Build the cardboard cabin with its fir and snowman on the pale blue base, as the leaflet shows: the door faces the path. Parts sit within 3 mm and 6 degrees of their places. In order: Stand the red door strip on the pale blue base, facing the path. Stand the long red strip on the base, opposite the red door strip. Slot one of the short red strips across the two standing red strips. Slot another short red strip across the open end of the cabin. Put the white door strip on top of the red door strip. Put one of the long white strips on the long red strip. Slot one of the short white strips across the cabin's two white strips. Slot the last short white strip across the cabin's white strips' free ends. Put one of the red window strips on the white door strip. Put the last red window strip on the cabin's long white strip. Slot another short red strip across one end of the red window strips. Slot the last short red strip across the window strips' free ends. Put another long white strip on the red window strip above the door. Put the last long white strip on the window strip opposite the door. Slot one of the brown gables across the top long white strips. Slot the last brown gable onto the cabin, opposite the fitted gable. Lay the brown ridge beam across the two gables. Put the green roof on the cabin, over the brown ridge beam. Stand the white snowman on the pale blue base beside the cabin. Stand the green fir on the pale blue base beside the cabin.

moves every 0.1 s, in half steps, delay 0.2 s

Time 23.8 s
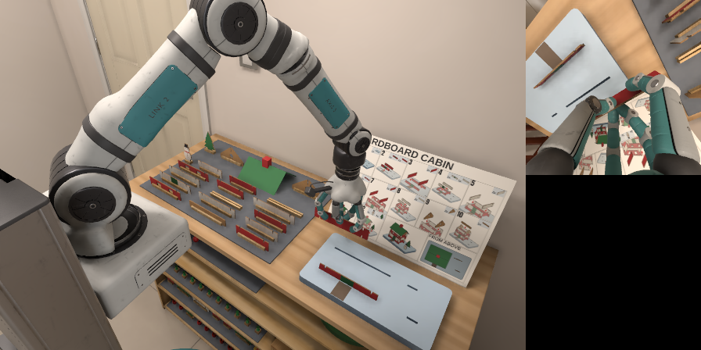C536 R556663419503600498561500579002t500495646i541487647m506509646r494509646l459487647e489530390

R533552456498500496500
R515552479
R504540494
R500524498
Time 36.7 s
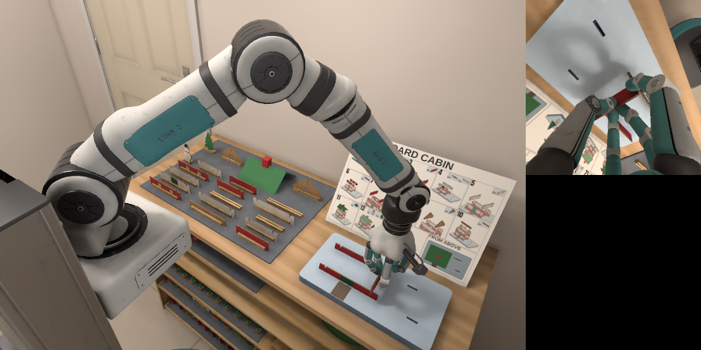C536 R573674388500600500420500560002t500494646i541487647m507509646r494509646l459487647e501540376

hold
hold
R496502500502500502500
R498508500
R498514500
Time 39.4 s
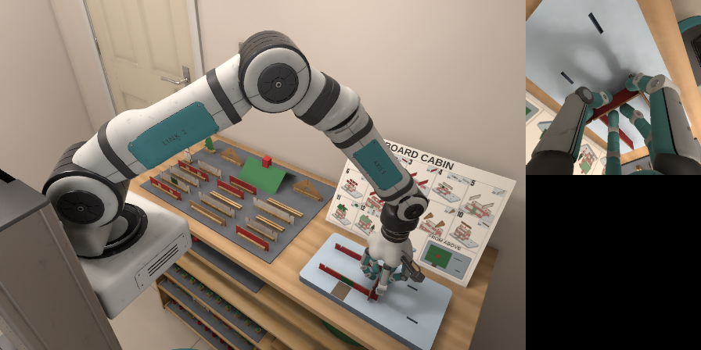C536 R573680388499600501420499560020t500483646i541487647m511515647r489515647l459487647e503544376

hold
R496482500
R496464500500502500500
R494450500500510500500
R486442499500520500500
R468436500500528500500
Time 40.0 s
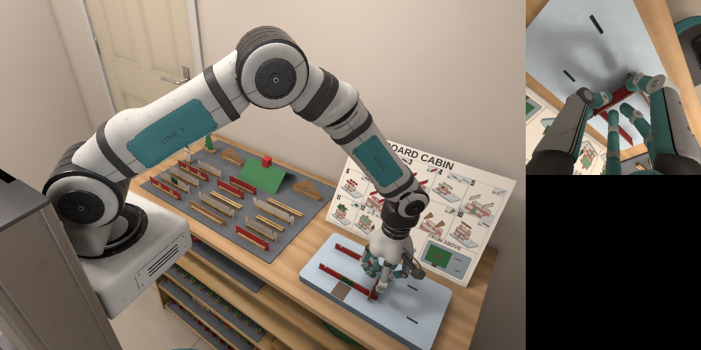C536 R573675388499600501421499562020t500483646i541487647m511515647r489515647l459487647e500540376

R448440499500534500500
R430458500500536500500
R418480501500536500500
R413496507500536502500
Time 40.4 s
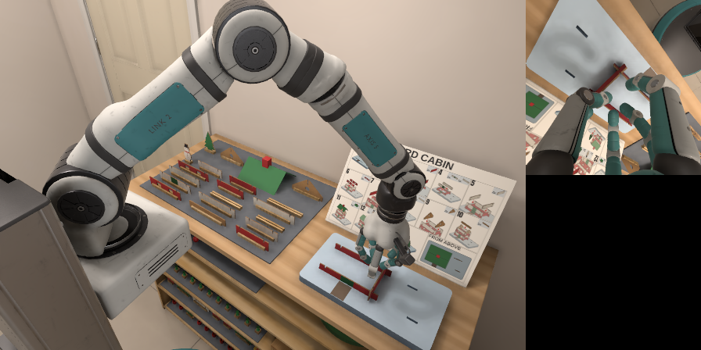C536 R565662388500600501437499578019t500483646i541487647m511515647r489515647l459487647e491527375

R413504511500536502500
R415508519500536500500
R416508527500536500500
R420508534500536502500
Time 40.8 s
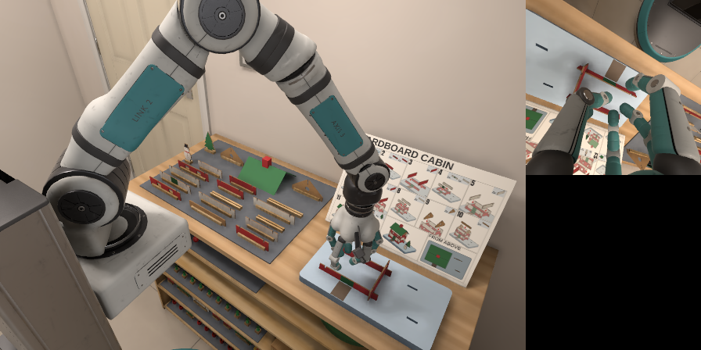C536 R546662390500600501461499592019t500483646i541487647m511515647r489515647l459487647e482520376

R424510540500536502500
R425510544500536500500
R427508546500536500500
R429508548500536502500
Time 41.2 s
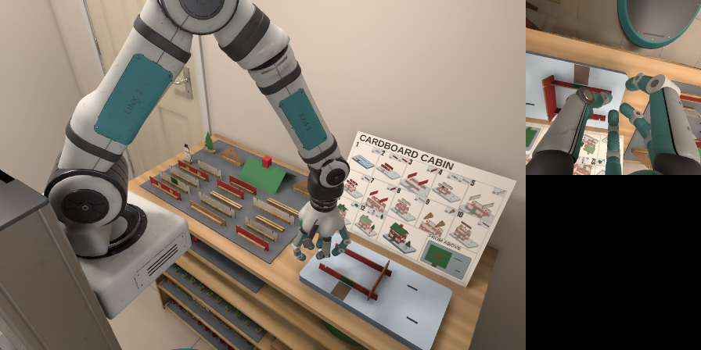C536 R529664398500600500488500599019t500483646i541487647m511515647r489515647l459487647e476516381

R431508550500536502500
R431510552502536500500
R431510552502536500500
R433510552500536500500
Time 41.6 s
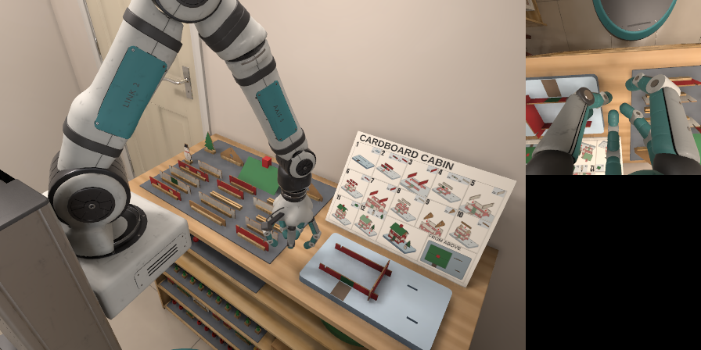C536 R513667409500600500515500599019t500483646i541487647m511515647r489515647l459487647e470514388

R435514552500536500500
R435522550502536502500
R441528547502536502500
R456534536502530500500
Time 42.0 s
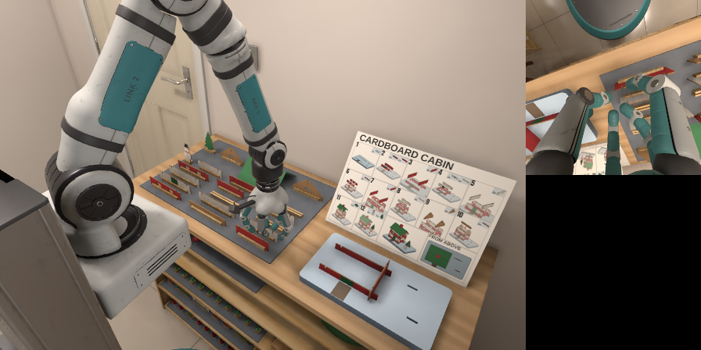C536 R499670421501600499542500591019t500483646i541487647m511515647r489515647l459487647e465515396

R471534520502522500500
R485526509502512500500
R496518502
R500510498500502502500
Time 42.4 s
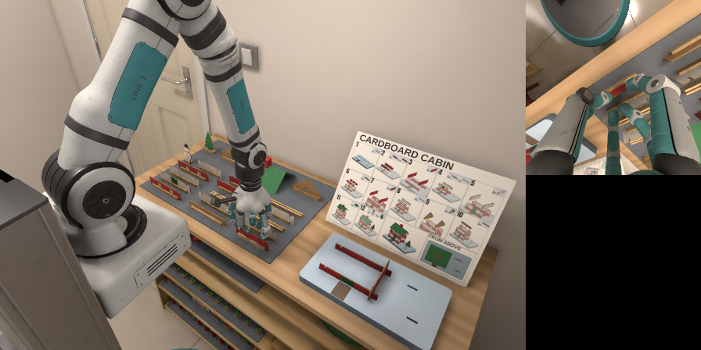C536 R490677428500600500559500581019t500483646i541487647m511515647r489515647l459487647e466519404

R500502498
hold
hold
hold
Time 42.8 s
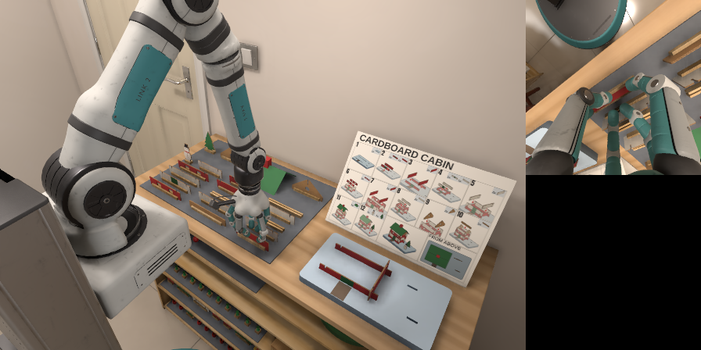C536 R490679429500600500560500580019t500483646i541487647m511515647r489515647l459487647e467520405

hold
R502498498
R502500496
R502500496
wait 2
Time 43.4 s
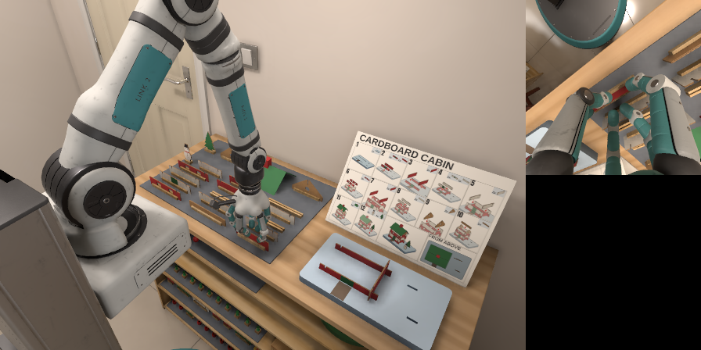C536 R490679428500600500560500580019t500483646i541487647m511515647r489515647l459487647e467520405

hold
R498510498
R498522498
R500522500
R500516498
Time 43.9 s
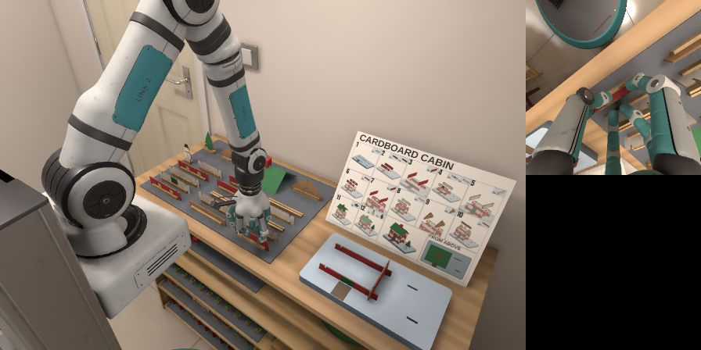C536 R490681428500600500560500580019t500483646i541487647m511515647r489515647l459487647e469522406

hold
hold
hold
Rt500509499m496494498r504494498
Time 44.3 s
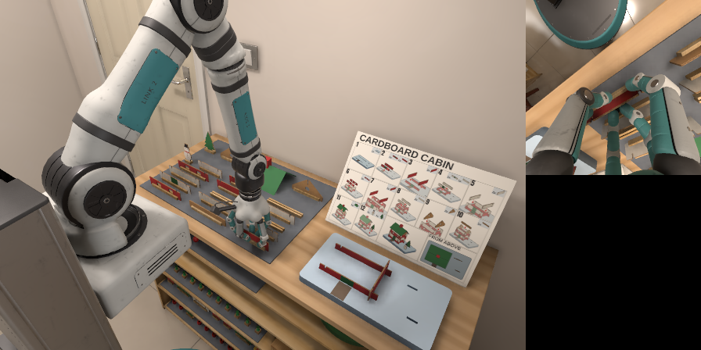C536 R490684428499600500560501580019t500483646i541487647m511515647r489515647l459487647e470524407

hold
Rt500510498m495494498r504494498
Rm495493497r505494497
Rt500504499m495493497r505494497
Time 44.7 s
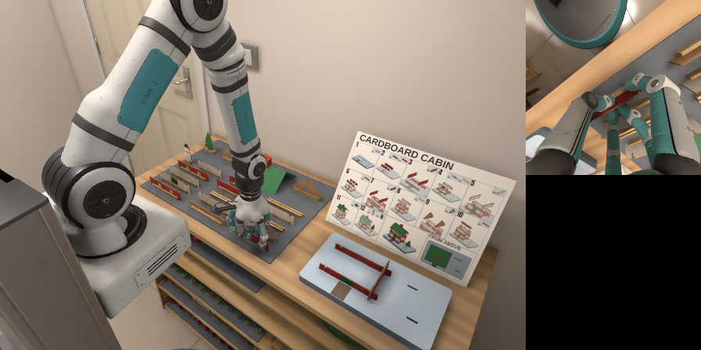C536 R490684428500600500560500580006t500492645i541487647m507510645r493510645l459487647e470524407

Rt500506498m495493496
Rt500509496m494493495r506494497
Rt500510495
Rt500511494r507494496
Rt500512493
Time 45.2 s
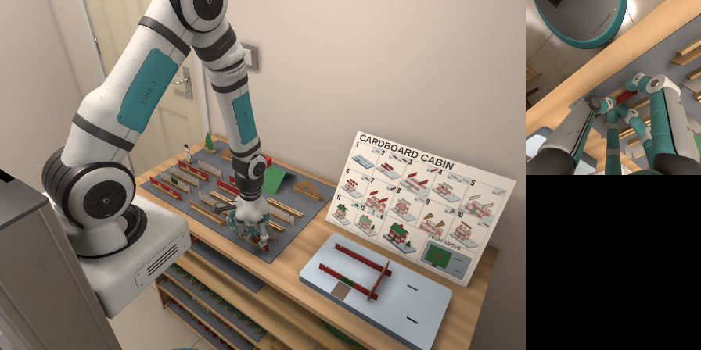C536 R490684428500600500560500580002t500493646i541487647m506508645r493508645l459487647e470524407

hold
hold
R500492498
R500482498
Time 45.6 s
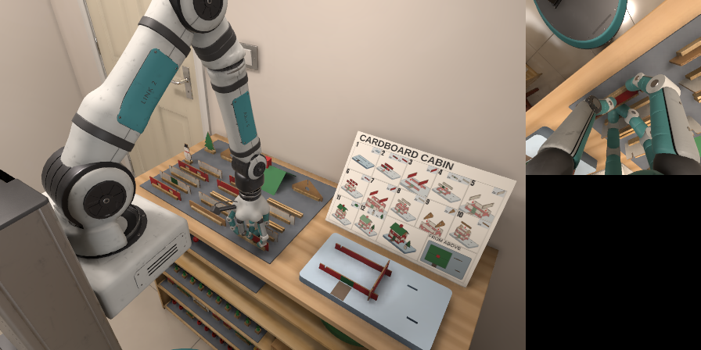C536 R490684428500600500560500580002t500494646i541487647m506509645r494509646l459487647e470524407

R500472498
R500462498500498500500
R500448494500490500500
R503438488500482500500
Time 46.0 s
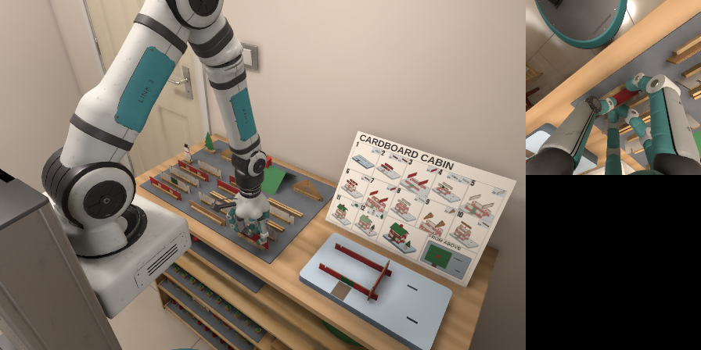C536 R490679428500600500560500580002t500494646i541487647m506509645r494509646l459487647e466520404

R506434472500472500500
R510436457500466500500
R513446441500464500500
R516460431500464500500
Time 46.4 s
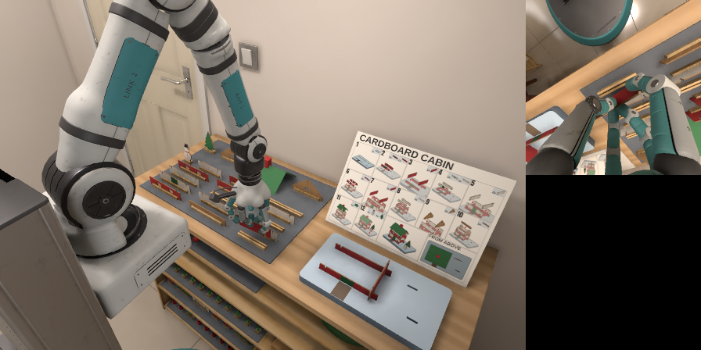C536 R491666424500600500546500589002t500495646i541487647m506509645r494509646l459487647e459510392

R520472425500464500500
R526480423498464500500
R538482430498464500500
R553482441498464500500
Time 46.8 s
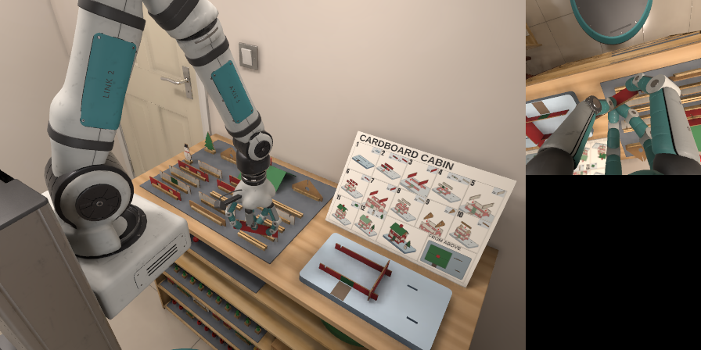C536 R495658409500600501520499598002t500495646i541487647m506509645r494509646l459487647e455505381

R568484460498464500500
R575484478498462500500
R580486496498462498500
R582488509500464498500
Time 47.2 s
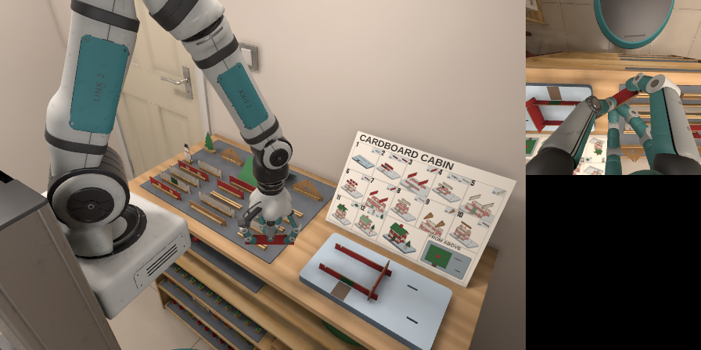C536 R508654398499600500492500600002t500495646i541487647m506509645r494509646l459487647e459506377

R579488516500464500500
R579490520498464500500
R579496522498464498500
R575508524500464498500
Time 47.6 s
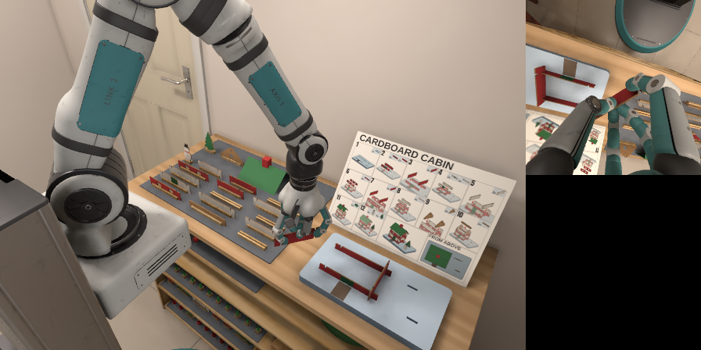C536 R525652401499600500464500593002t500495646i541487647m506509645r494509646l459487647e467510379

R567526522500464498500
R559544517500464498500
R543562512502464500500
R528570508502466500500
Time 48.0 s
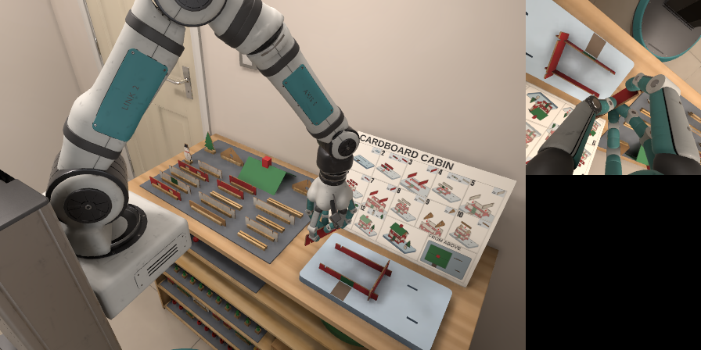C536 R542656406500600499440501580002t500495646i541487647m506509645r494509646l459487647e479519383

R514562503500472498500
R504548500500478498500
R498532500500488498500
R500518500
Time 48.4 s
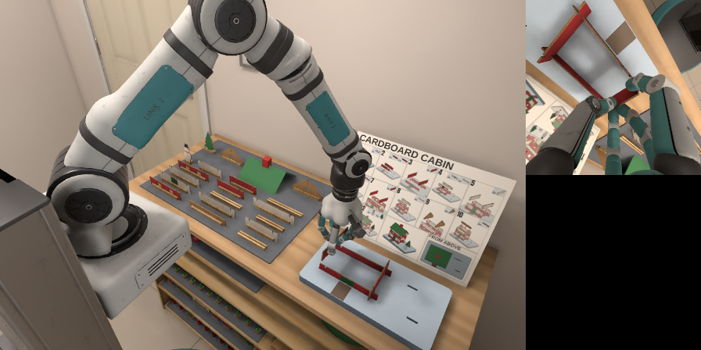C536 R547670408500600499423500563002t500495646i541487647m506509645r494509646l459487647e488528386

R498508498
R498502498
hold
hold
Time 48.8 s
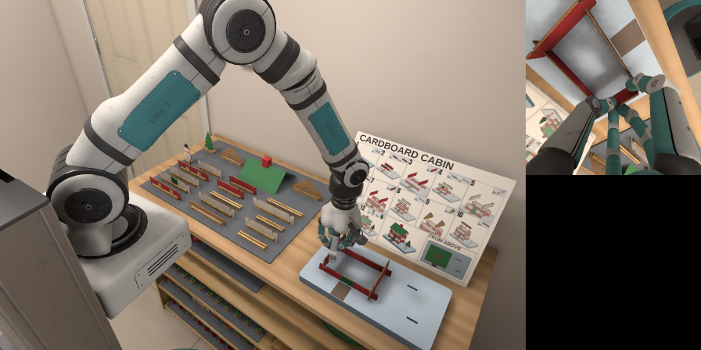C536 R547674408500600499421500561002t500495646i541487647m506509645r494509646l459487647e490530387

hold
hold
R496496500
hold
R498498500
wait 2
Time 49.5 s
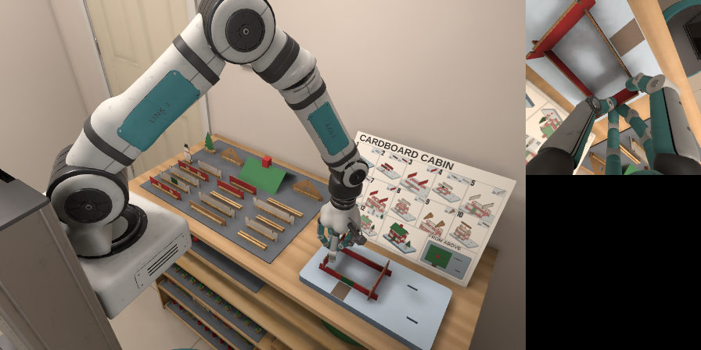C536 R547674408500600499421501561002t500495646i541487647m506509645r494509646l459487647e490530387

R498500498502500498500
R498502498504500496500
R498508498504502496500
R496514498
R498516500
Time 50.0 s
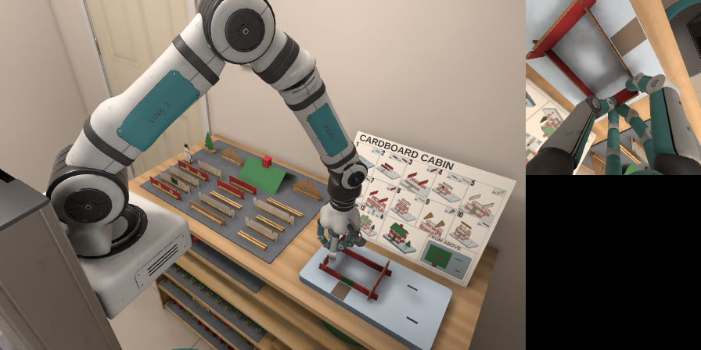C536 R547675408502600501421501561002t500495646i541487647m506509645r494509646l459487647e490530386

R498512500
R498506500
hold
hold
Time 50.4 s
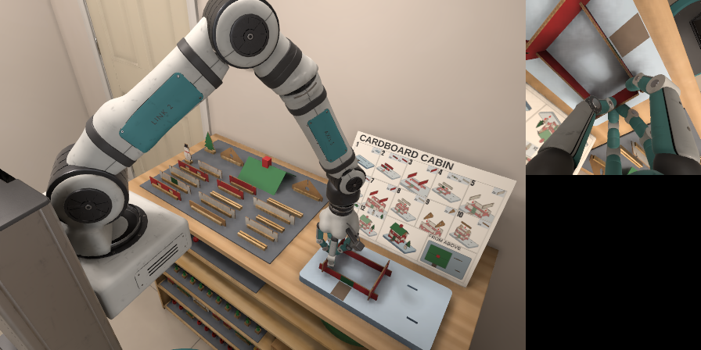C536 R547678408502600502421501562002t500495646i541487647m506509645r494509646l459487647e491531387

R498504498
R498508498
hold
R498500500
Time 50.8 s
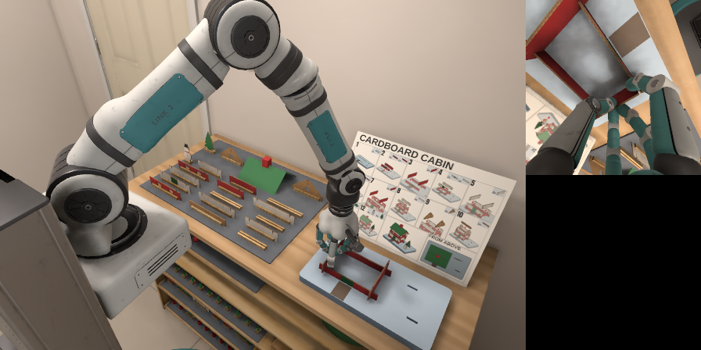C536 R547679408502600502421501562002t500495646i541487647m506509645r494509646l459487647e492532387

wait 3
Rt500492500m503505500r497505500
hold
Rt500492500m503505500r497505500
Rt500492500m504505500r496505500
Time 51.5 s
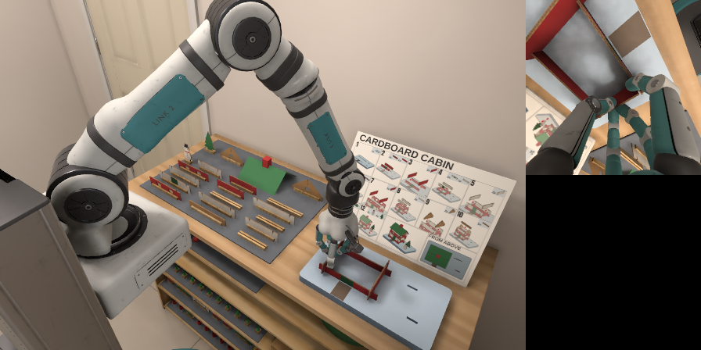C536 R547679408502600502421501562006t500492646i541487647m507510645r493510646l459487647e492532387

Rt500496501m502503501r497503501
Rt500498501m501501501r498501501
hold
hold
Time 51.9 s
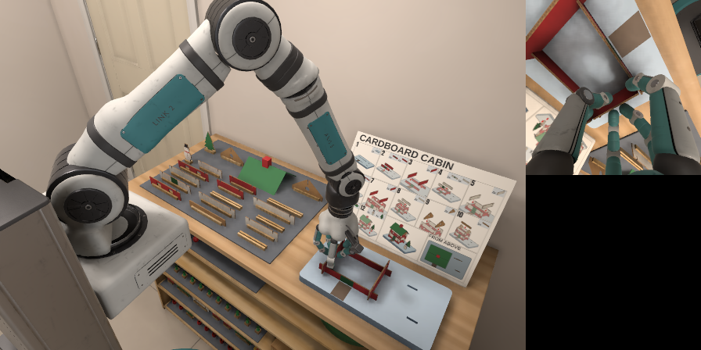C536 R547679408502600502421501562020t500483647i541487647m511515646r489515646l459487647e492532387

hold
R498478500
R496458502500502500500
R481446511500508500500
R461446524500516500500
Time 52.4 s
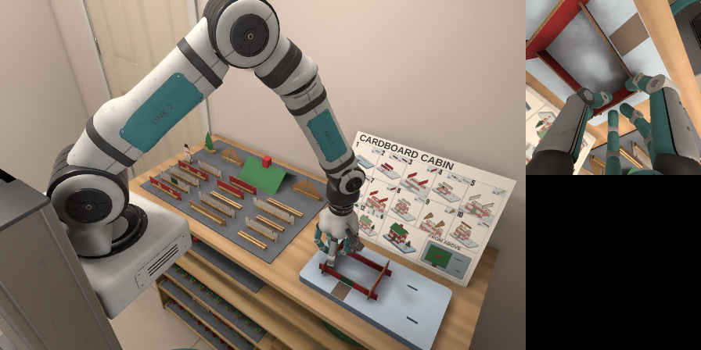C536 R547675408502600502422501562020t500483647i541487647m511515646r489515647l459487647e489529386

R438458543500522500500
R419476556500528502500
R408490561500530502500
R406498561500530500500
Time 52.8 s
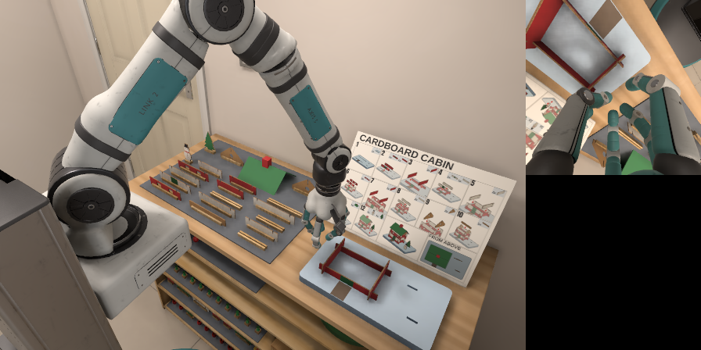C536 R534666417502600501433501574020t500483647i541487647m511515646r489515647l459487647e479521389

R408502561502530500500
R408502561502532502500
R408502563502532502500
R408502563500530502500
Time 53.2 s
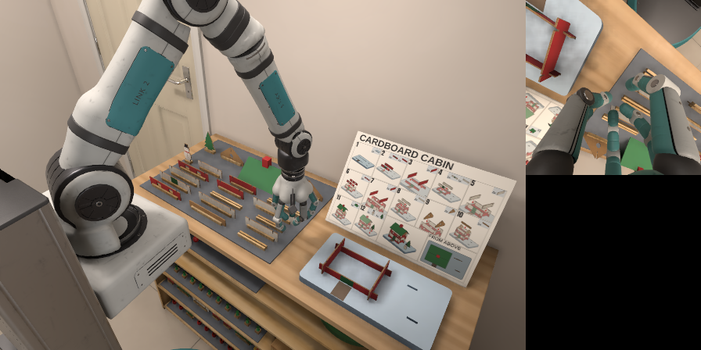C536 R514667431503600501452501588020t500483647i541487647m511515646r489515647l459487647e470518397

R408502561500530502500
R408502561502530502500
R408502561502530502500
R410502561502530502500
